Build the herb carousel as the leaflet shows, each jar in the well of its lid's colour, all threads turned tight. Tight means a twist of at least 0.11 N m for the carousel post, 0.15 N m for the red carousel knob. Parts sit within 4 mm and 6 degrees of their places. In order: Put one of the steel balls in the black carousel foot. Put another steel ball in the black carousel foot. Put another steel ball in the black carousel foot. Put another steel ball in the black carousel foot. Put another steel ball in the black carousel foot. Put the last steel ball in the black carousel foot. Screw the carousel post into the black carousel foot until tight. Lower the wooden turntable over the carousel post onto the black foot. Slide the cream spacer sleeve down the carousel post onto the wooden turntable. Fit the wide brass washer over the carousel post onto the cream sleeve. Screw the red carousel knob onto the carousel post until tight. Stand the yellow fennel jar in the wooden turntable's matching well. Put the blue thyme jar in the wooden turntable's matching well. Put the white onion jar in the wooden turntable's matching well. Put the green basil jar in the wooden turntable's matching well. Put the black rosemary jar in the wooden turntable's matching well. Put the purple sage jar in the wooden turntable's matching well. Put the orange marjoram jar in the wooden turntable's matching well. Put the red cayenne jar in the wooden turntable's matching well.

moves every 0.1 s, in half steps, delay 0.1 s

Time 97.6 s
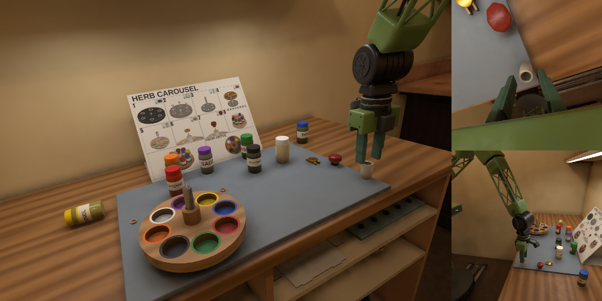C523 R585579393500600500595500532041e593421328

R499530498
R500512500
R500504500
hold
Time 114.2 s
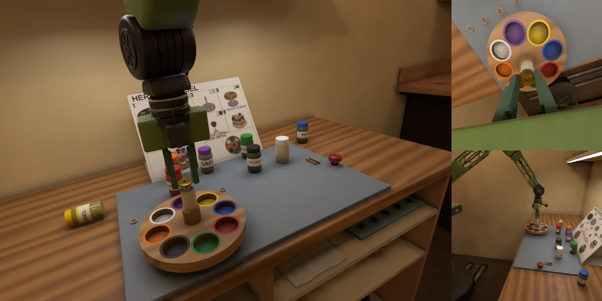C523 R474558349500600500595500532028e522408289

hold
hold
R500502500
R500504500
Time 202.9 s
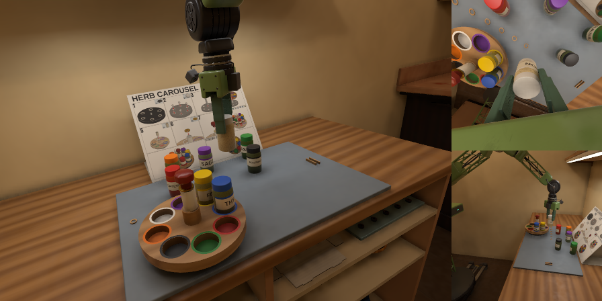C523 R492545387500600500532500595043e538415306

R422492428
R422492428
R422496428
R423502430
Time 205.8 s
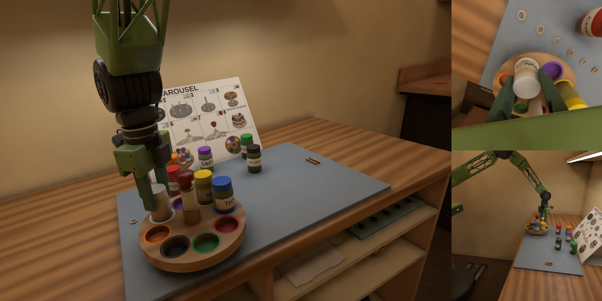C523 R456570355500600499531501595043e509425293

R500500500500500500510
R500500500500500500509
hold
hold
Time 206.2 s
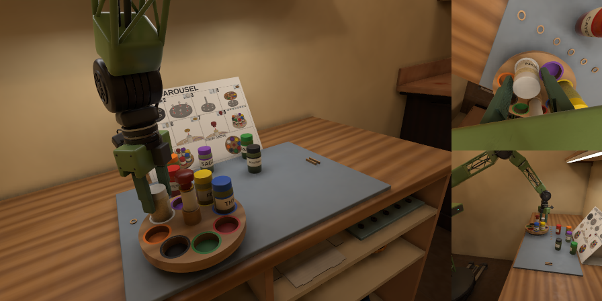C523 R456570355500600499531501595052e509425293

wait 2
R500484500
R500464500
R501434502
R504416507
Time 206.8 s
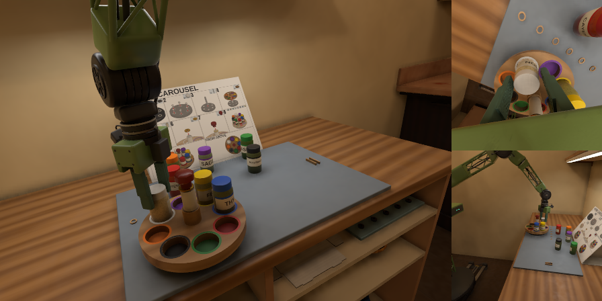C523 R456567355500600499531501595052e510422292

R517422527
R530442550
R543476572
R551500584
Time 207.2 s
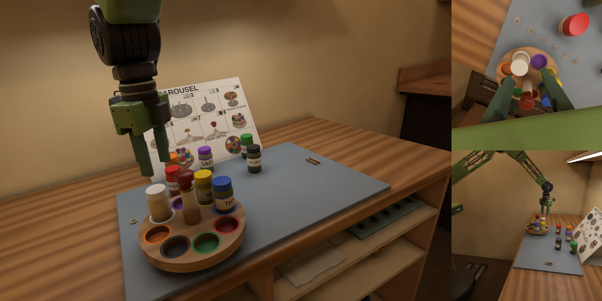C523 R460551360500600499531501595052e516415291

R553514592
R554520594502500499503
R555518591
R555516591
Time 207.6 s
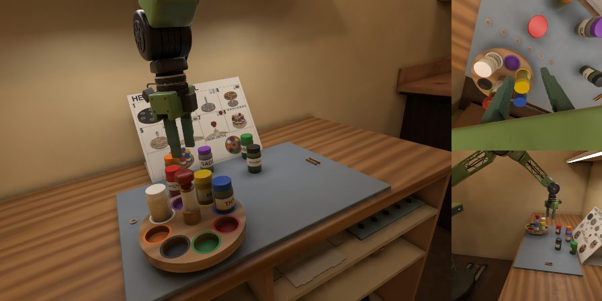C523 R471553380500600499531501595055e524422302

R555518591
R555518591
R555518591
R554520589
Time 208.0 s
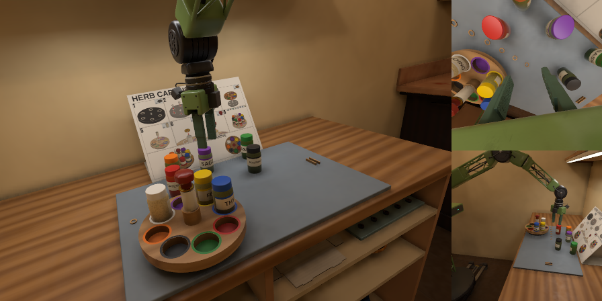C523 R483556399500600499531501595055e531433313

R555518591
R555518591500500500503
R555518591500500500503
R553520592
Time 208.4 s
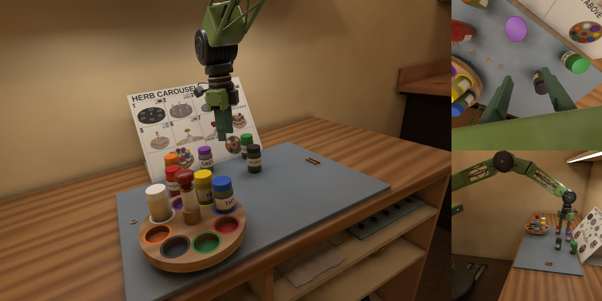C523 R494560419500600499531501595058e539448325

R551518588503500501500
R550518582
R537512562
R524510539
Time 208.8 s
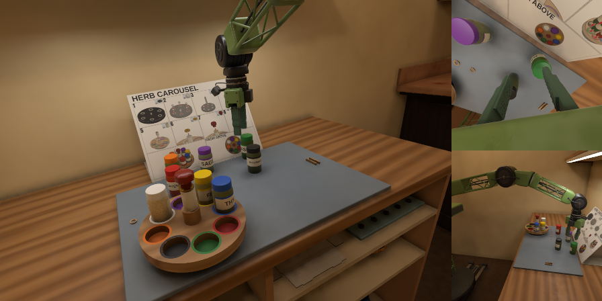C523 R506563438500600499531501595058e546470335

R509504518
hold
hold
hold
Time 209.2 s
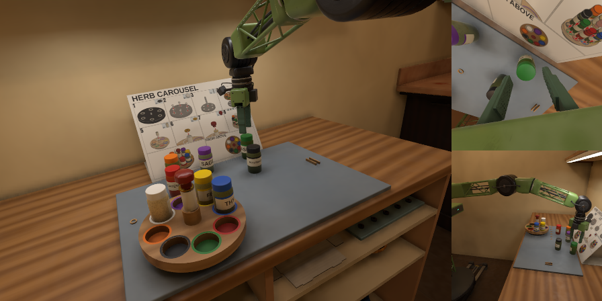C523 R509565443500600500531500595058e548479337

R502512499
R501526497
R501546497
R501558497
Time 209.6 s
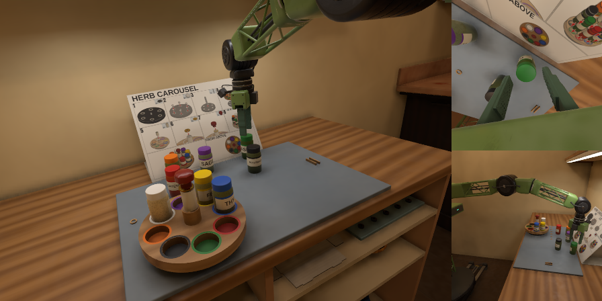C523 R509567443500600500531500595058e548479337

R502550499
R502532499
R502514499
R500506500
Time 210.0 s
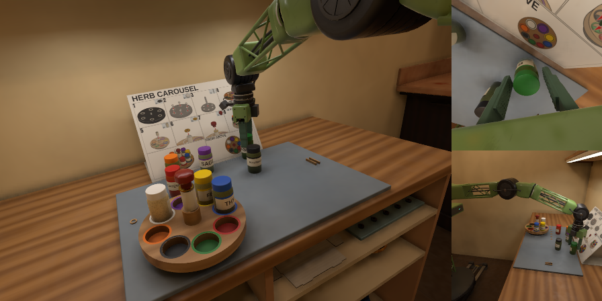C523 R509577443500600500531500595058e548484338

hold
hold
R500500500500500500480
hold
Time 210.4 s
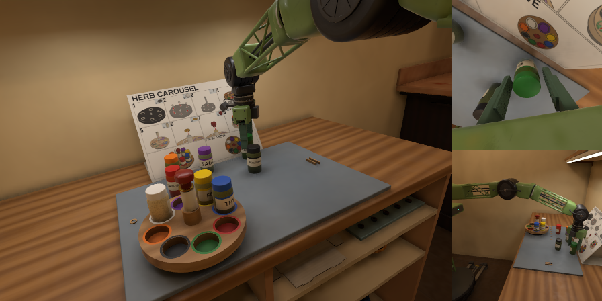C523 R509578443500600500531500595058e548485338

hold
hold
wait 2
R500496500500500500495
R500484500
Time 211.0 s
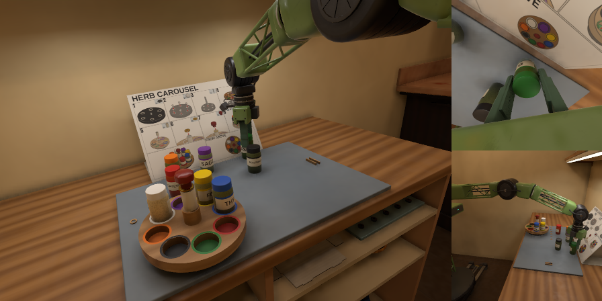C523 R509578442500600500531500595043e548485338

R499464498
R498436492
R497412483
R492400467
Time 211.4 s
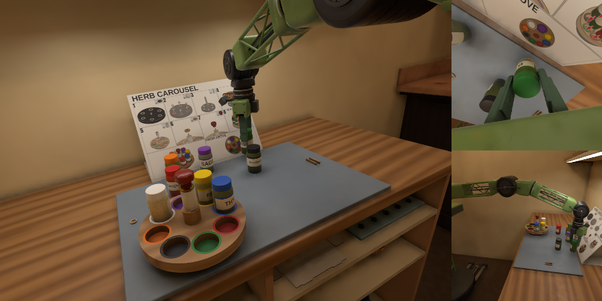C523 R509571442500600500531500595043e548478337

R487404452
R482418436
R481430423
R479446410
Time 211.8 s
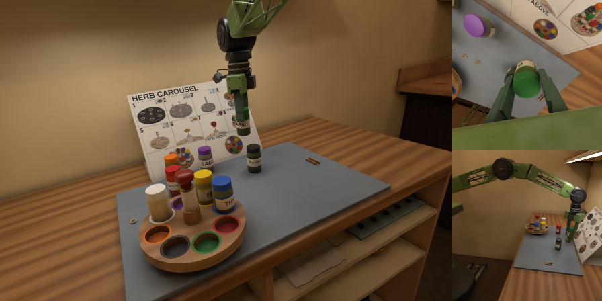C523 R506551432500600500531500595043e547452330

R476458402
R474468399
R477472400
R476474398
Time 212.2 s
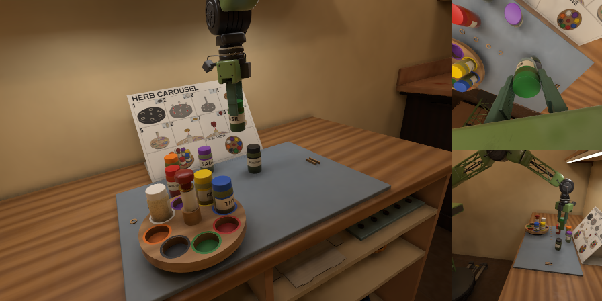C523 R502542412500600500531500595043e545427317

R474474399
R474472399
R474474399
R474474399
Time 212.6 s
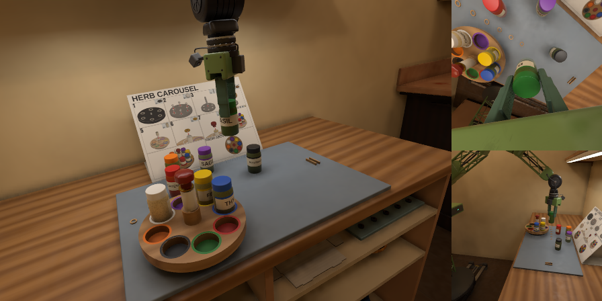C523 R496536390500600500531500595043e541410304

R474474399
R476478398
R476482398
R473494402
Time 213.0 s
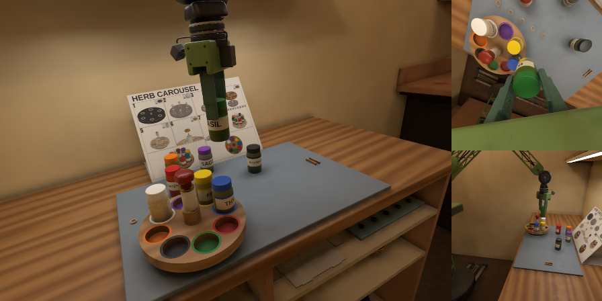C523 R491531367500600500531500595043e539396290

R475506405
R477524411
R480540421
R484556435
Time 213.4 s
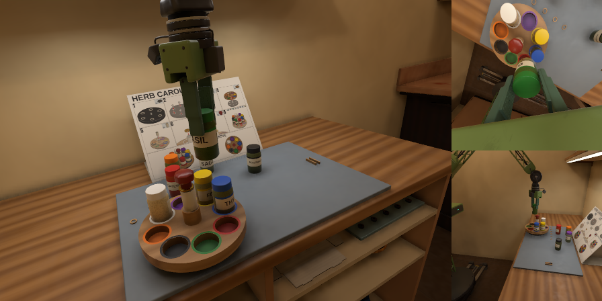C523 R486533347500600500531500595043e534389280

R488566449
R490572464
R493576476
R496578486
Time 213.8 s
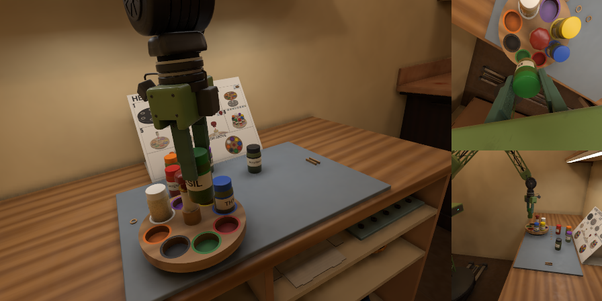C523 R483546335500600500531500595043e528392279

R498574492
R500558496
R501542497
R500520500
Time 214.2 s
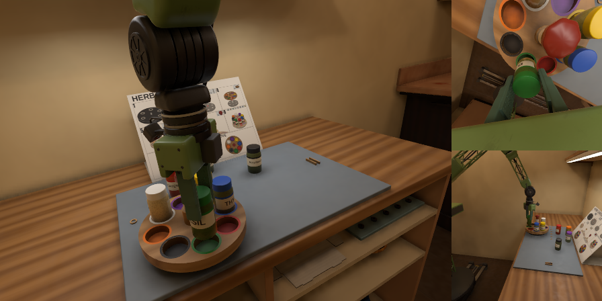C523 R483562333500600500531500595043e522402284

R500506500
hold
hold
hold
R499504498
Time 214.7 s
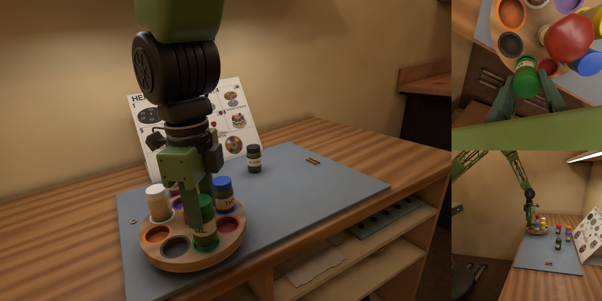C523 R483565333500600500531500595043e521403285

R499506498
R499510498
R500510500
R500510500
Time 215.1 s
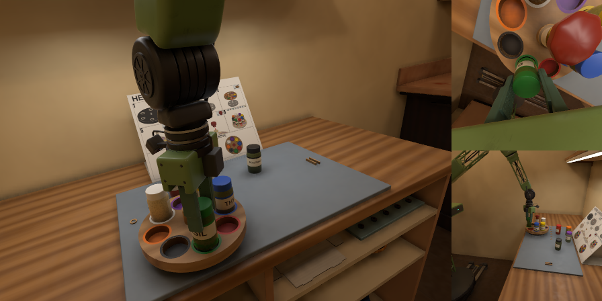C523 R483567332500600500531500595043e521404286

R500510500
R500510500
R500510500
R500508500
